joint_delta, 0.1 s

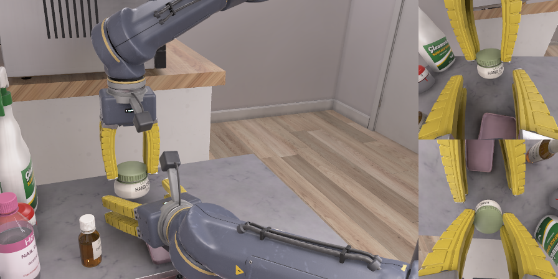R joints 77 -4 -103 48 114 -86 146, 689 71 80, 0 0 -100, 92 38 0, 51. L joints 26 32 -46 80 121 -27 109, 666 113 45, 57 -78 -26, -81 -59 0, 90. Camera 521 706 443, 3 -91 -42, -100 -5 3

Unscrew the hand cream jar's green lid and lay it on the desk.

R506487502501507490516487 L505483504483502496491499
